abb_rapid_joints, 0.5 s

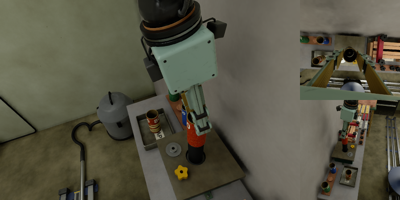R joints -11 34 96 -4 40 -164, 866 144 310, 19 -1 -98, -4 -100 0, 49. Torso joints 146. Base. Camera 743 -104 659, 6 71 -70, 95 -24 -17
MoveAbsJ [-10.8,33.7,96.3,-3.8,39.6,-164.0], vmax, fine, tool0;
g_MoveTo 49.2;
Set_torso [145.8];
Set_base [0.0,0.0,0.0];

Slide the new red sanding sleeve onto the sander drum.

MoveAbsJ [-10.8,35.7,98.2,-4.2,35.6,-163.5], vmax, fine, tool0;
g_MoveTo 47.2;
Set_base [0.1,-0.2,0.0];
